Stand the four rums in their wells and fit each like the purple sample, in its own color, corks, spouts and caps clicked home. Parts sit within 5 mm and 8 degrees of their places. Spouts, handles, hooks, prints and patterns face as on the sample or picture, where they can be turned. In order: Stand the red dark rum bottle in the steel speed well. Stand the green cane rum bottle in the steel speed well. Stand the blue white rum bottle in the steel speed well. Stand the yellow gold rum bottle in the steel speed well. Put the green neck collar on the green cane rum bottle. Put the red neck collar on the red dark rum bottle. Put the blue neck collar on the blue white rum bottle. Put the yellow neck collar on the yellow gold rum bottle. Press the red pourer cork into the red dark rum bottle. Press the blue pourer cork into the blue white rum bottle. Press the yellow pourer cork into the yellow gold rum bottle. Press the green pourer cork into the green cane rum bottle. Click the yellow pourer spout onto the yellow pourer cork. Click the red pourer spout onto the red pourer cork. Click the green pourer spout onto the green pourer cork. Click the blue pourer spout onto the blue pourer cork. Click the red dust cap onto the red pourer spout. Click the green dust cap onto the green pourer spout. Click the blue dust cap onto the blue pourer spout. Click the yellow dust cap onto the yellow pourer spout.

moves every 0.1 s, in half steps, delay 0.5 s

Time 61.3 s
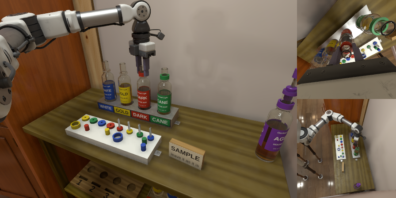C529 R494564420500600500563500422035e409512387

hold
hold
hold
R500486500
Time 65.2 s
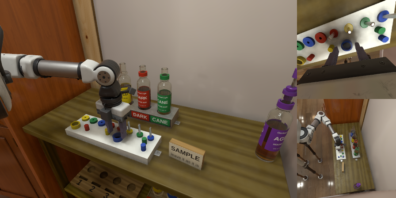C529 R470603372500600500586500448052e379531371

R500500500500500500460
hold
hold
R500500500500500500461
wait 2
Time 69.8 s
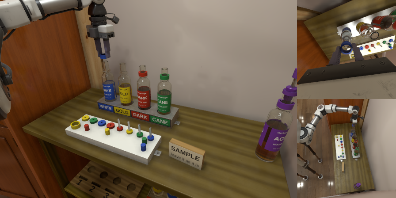C529 R451551441500600500586500448036e389505377

R500524500
R500508500
hold
hold
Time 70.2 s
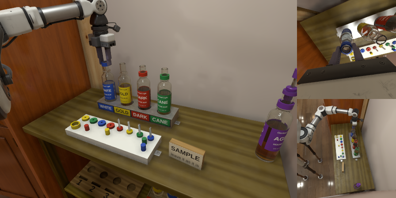C529 R451560441500600500586500448036e388510377

R500500500500500500517
hold
hold
hold
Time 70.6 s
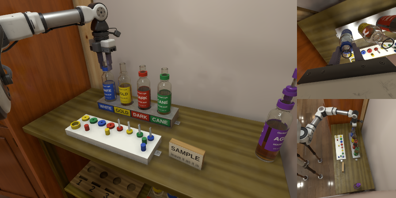C529 R451564441500600500586500448036e387512377

hold
hold
hold
hold
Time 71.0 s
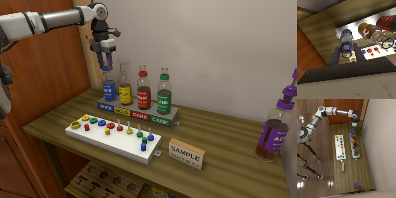C529 R451564441500600500586500448048e387512377

R500486500
R500468498
R497448492
R490440481
R471464453
R458500427500498500500
R451536418498496500500
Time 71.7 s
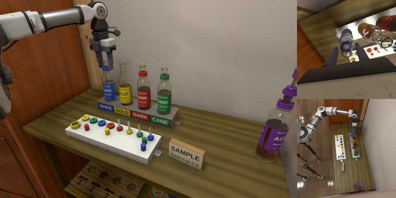C529 R451562441500600500586500448053e387512377

R454558422498496500500e432540444
R458574427498496500500
R462578429500496500500
R462578429500496500500
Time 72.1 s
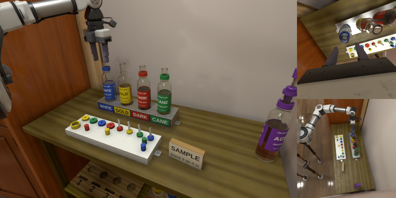C529 R447553435500600500586500449053e384507374

R461578431498496500500
R463580434498496500500
R465580436500496500500
R467576438500496502500
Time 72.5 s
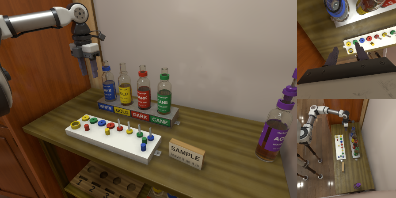C529 R438565419500600500587500451053e369514362

R470568444498496500500
R476556459
R483544472500498500500
R492528485
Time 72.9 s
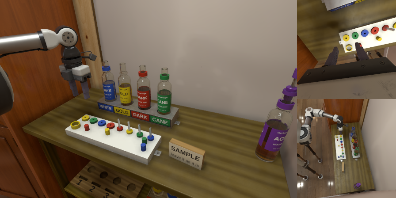C529 R430582404500600500589500454053e359522349

R497516494
R498506498
hold
hold
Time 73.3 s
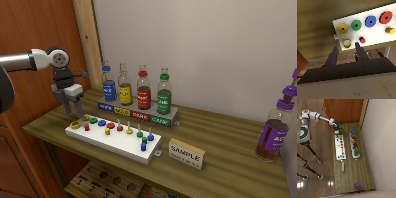C529 R424595394500600500590500456053e354529337

hold
hold
hold
hold
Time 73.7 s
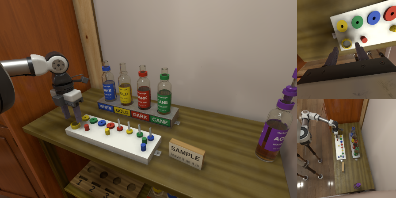C529 R423598392500600500590500456053e353530335

R500518500e502514500
R502534500e504526500
R502540500
R502532500
R502520500
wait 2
R498500500500500500460
